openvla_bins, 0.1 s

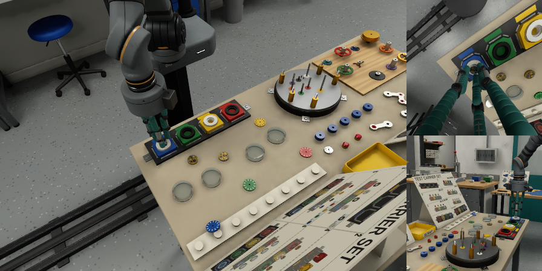R -118 8 739, 9 63 77, 75 -55 36, 22. Base. Camera 616, -8 -63 -77

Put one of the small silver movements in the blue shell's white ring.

128 129 128 128 128 128 35 128 128 128
